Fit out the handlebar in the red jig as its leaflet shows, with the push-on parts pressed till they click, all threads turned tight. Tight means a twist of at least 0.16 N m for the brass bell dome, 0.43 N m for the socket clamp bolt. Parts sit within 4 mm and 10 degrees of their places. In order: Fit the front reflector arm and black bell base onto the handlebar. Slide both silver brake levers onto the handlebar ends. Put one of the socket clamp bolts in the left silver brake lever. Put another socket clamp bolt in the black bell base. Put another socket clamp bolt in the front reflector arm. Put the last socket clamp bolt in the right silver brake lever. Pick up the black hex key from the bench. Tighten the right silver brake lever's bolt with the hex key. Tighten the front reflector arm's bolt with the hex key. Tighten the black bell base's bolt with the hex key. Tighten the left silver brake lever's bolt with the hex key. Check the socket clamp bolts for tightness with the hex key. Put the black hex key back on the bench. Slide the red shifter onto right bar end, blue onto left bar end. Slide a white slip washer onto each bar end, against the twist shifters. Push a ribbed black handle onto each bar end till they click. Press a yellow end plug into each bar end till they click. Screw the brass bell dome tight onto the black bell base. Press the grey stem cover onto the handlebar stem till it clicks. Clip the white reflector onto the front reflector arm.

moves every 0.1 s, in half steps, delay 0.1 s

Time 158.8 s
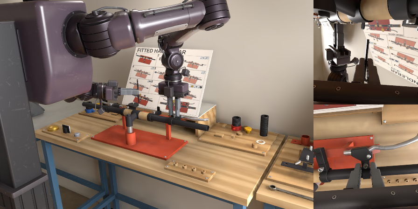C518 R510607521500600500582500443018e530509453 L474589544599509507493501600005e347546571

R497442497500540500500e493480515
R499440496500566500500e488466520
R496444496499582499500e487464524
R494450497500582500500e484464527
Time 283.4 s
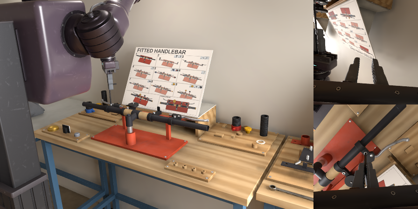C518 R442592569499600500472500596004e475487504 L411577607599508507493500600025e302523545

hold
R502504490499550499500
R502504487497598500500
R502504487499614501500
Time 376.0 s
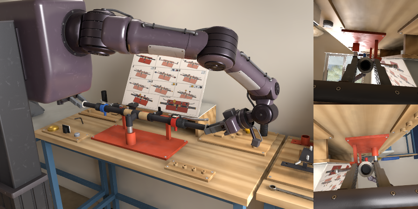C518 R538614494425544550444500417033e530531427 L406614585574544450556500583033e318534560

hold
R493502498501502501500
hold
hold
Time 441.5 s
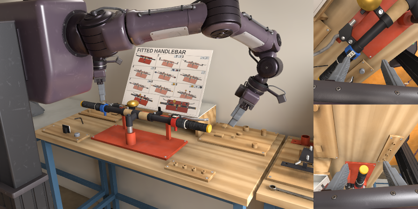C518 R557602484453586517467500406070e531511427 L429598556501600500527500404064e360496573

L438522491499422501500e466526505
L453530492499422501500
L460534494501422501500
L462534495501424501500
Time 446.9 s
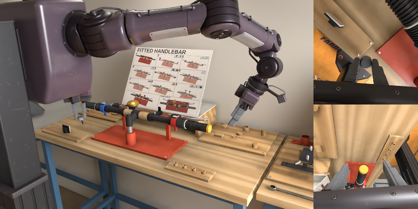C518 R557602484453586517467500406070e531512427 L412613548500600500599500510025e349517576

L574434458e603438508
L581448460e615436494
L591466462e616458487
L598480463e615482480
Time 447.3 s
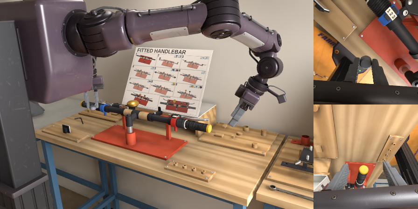C518 R557602484453586517467500406070e531512427 L431601539500600501599500510025e373504575

L601488463e611476470
L598490466e601478463
L592492469
L578496471
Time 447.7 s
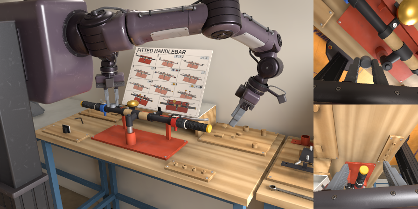C518 R558602484453586517467500406070e531512427 L450599533500600500599500510025e391499569

L562506478
L541520485
L519532490
L504528496
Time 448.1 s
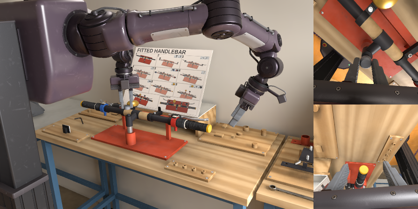C518 R558602484453586517467500406070e531512427 L464602528500600500599500510025e405503563

L497518497
L496510499
L496504496
hold
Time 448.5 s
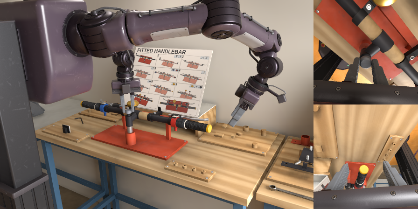C518 R557602484453586517467500406070e531512427 L464605528500600500599500510025e405504563

hold
L496506499
L494510497
L494512497
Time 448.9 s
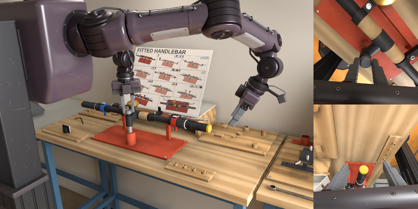C518 R557602484453586517467500406070e531512427 L464606528500600500599500510025e406505563

L494512497
L497510497
L497508497
hold
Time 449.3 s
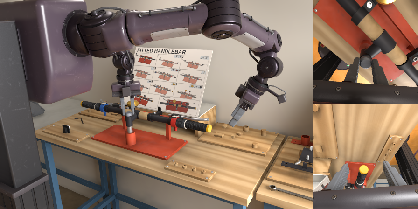C518 R557602484453586517467500406070e531512427 L464607528500600500599500510025e406506563

hold
L496508499
L496512499
L496514499
L496518499
hold
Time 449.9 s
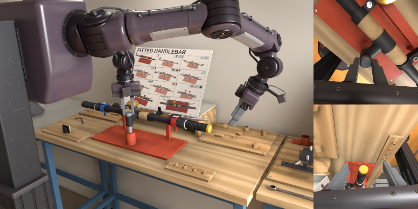C518 R557602484453586517467500406070e531512427 L464608528500600500600500510025e406506563

hold
L497512497
L497508497
L497506497
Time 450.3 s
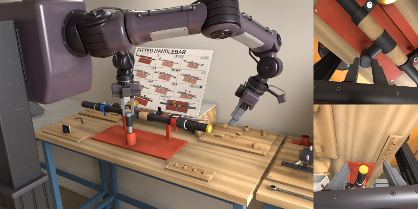C518 R557602484453586517467500406070e531512427 L464608528500600500600500510025e406506563

L497502497500500500513
hold
hold
hold
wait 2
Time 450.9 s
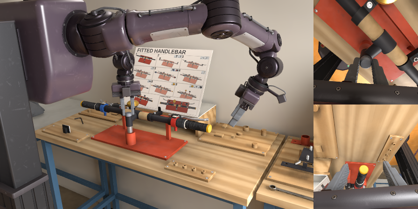C518 R557602484453586517467500406070e531512427 L464608528500600500600500510025e406506563

hold
hold
L496502499
hold
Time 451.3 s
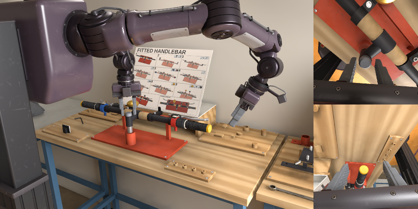C518 R557602484453586517467500406070e531512427 L464608528500600500600500510038e406506563

hold
hold
L496490499
L494478497
L489466500500498500500e489478503
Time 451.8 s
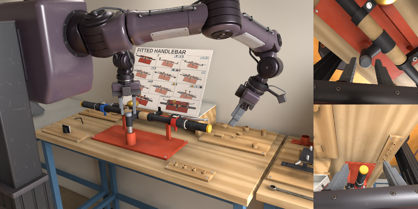C518 R557602484453586517467500406070e531512427 L464606528500600500600500510038e406506563

L477460505500496500500e483478505
L456470515500490500500e463488519
L435490525500484500500
L415500536500480500500
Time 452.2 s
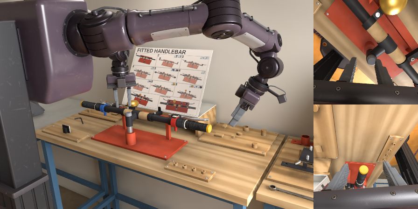C518 R557602484452586517467500406070e531512427 L455599532500600500599500517038e396500567

L400502541500476500500
L395504541500474500500
L393504540499474501500e401508521
L395504541499476501500e397504511
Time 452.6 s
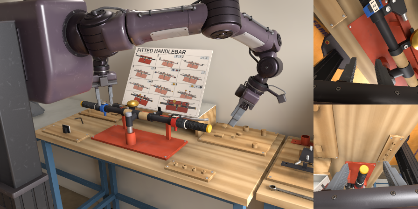C518 R557602484453586517467500406070e531512427 L436599541501600500594499533038e379501573

L396502543501476501500
L396502543501474501500
L395506544500472500500
L395518544500466500500
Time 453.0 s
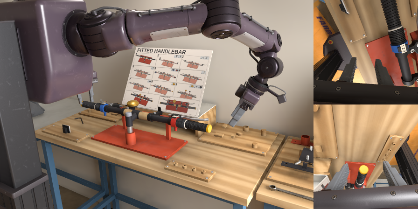C518 R557602484452586517467500406070e531512427 L414600551500600500586499551038e352502574

L400530544500458500497e406532469
L410546540500454503500
L422558534501456501500
L437564528501468501500
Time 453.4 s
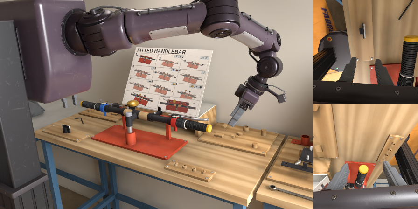C518 R557602484453586517467500406070e531511427 L393609561500600500563500578035e322513564

L453562521500482500500e490532496
L466554514e506526506
L476544507e511520511
L484530504e518512516
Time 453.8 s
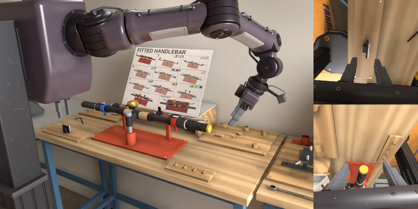C518 R557602484453586517467500406070e531512427 L385621565500600500557500582035e316519560

R494500494 L490518501
L494508500
hold
hold
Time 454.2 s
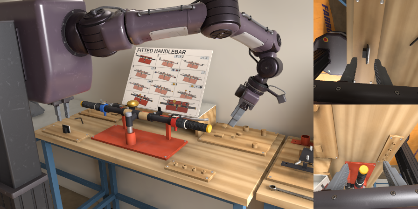C518 R557602484453586517467500406070e531512427 L384623565500600500557500582035e315520560

L496508499
L496520499
L496534499500498500500
L494544500e538516527
L496544499e535518527
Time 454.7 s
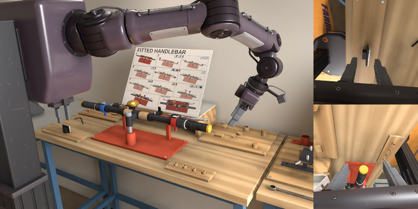C518 R557602484453586517467500406070e531511427 L384628566500600500556500583035e317522561

L496538499e535518524
L496526499e532508524
L497516497e532508522
Le527506519
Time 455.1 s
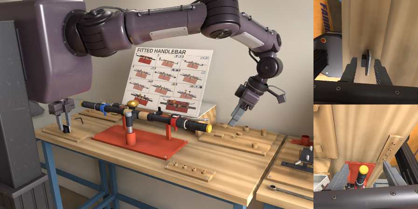C518 R557602484453586517467500406070e531512427 L384635566500600500556500583035e319524563

hold
hold
L494502500500500500465
hold
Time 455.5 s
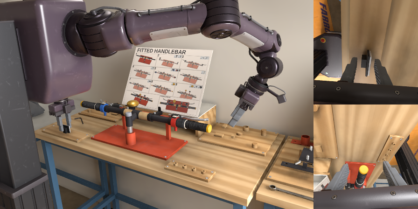C518 R557602484453586517467500406070e531512427 L384636566500600500556500583035e319524563

L496502499
hold
hold
hold
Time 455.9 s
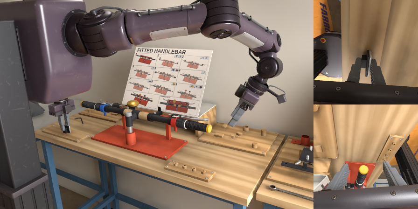C518 R557602484453586517467500406070e531512427 L384636566500600500556500583018e319524563

hold
hold
L496490499
L496476499
L500454497
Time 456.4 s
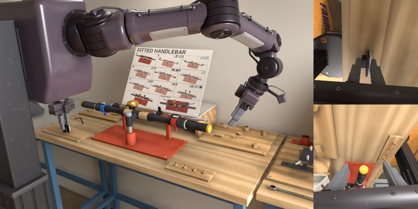C518 R557602484453586517467500406070e531512427 L384633566500600500556500583017e318524562

L507434493
L528422483
L548418475e563474545
L563416470
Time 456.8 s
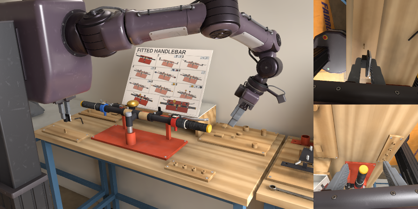C518 R557602484453586517467500406070e531512427 L391616563501600500556500583017e320520563

L570414468
L573416466e601438549
L575418466e616406538
L585434470500502500500e627412527
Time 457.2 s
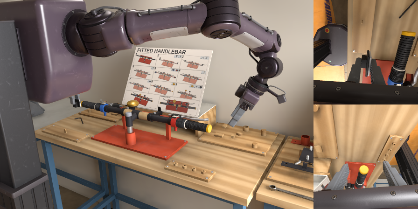C518 R557602484453586517467500406070e531512427 L407597556500600500556500583017e337506571

L598456472e638426516
L609480477499502499500e640450509
L613496482e641482502
L616504482499504499500e634502497
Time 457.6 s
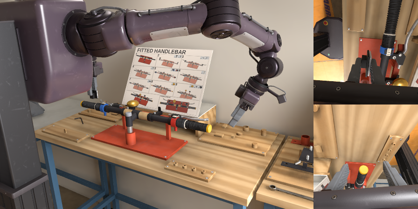C518 R557603484453586517467500406070e531512427 L431591551499600500557500582017e365494573

L613504482e630512487
L613502482501504499500e622512479
L613502482e618512469
L613502482500504497500
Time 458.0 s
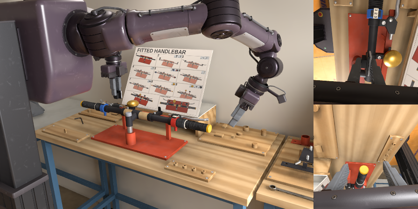C518 R557602484453586517467500406070e531512427 L457592547499600500559500580017e390494568

L611504482
L609504483501502499500
L605504484500504500500
L592504486
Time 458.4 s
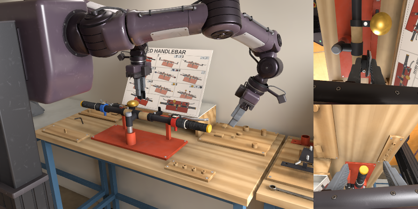C518 R557602484453586517467500406070e531512427 L482592544499600500562501579017e411498556

L575510488
L547524491
L520536495501502499500
L501534499
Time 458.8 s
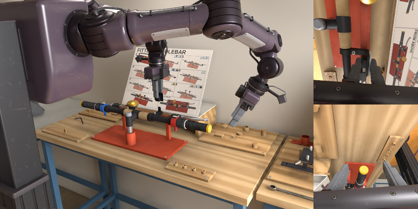C518 R558603484453586517467500406070e531512426 L496597541499600500563500578017e422503547

L493524501
hold
L490506498
hold
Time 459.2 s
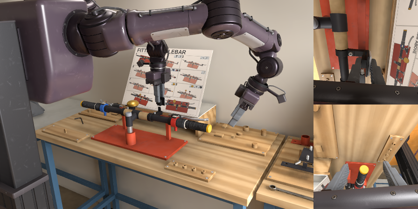C518 R557602484453586517467500406070e531512426 L496600542500600500563500578017e422505547

hold
L489506497499498501500
L489508497499496501500
L490512498
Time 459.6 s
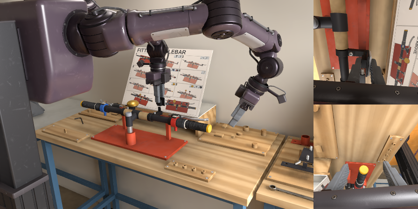C518 R557602484453586517467500406070e531512426 L496600542500600500562500579017e422505547

L490514498
L489512497
L489508497
L490506498
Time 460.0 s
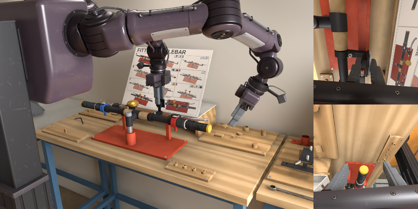C518 R557602484453586517467500406070e531512426 L496602542500600500562500579017e423506547

hold
hold
L490510496
L490516496
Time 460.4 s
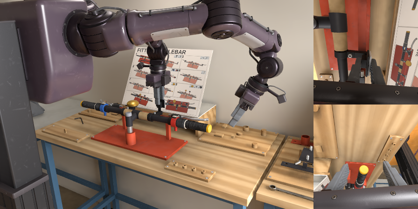C518 R557602484453586517467500406070e531512426 L496603542500600500562501579017e423507547

L490520498
L490520498
L490520498
L490518498
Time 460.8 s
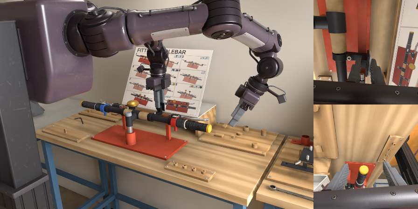C518 R557602484453586517467500406070e531512426 L496606542500600499562501579017e423509547

L490518498
L490522498
L490522498501500501500
hold
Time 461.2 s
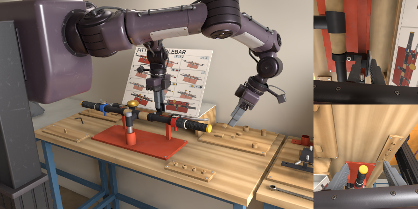C518 R557602484453586517467500406070e531512427 L496606542500600500562501579017e424509547

hold
L487516501500496500500
L483512503500494500500
L482508504501494501500
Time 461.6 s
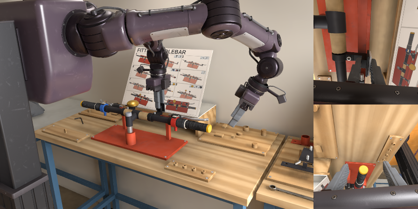C518 R557603484453586517467500406070e531512427 L496606542500600499560500580017e423509548

L480504505503494503513
L483504503
hold
hold
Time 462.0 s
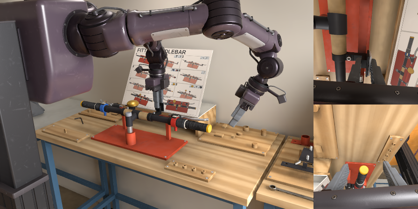C518 R558602484453586517467500406070e531512426 L495606543500600500558500582017e422509549

hold
hold
hold
hold
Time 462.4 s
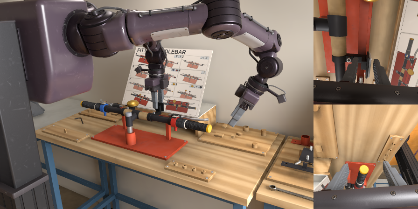C518 R557602484453586517467500406070e531512426 L494606543500600500558500581030e422509549

L492492497
L492480497
L489462497
L482448498499500501539
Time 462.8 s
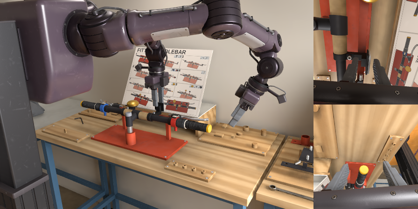C518 R557602484453586517467500406070e531512426 L494601543500600501558500581030e421506549

L463442502500500500500
L442448506
L423458510e456464529
L414464512e450458526
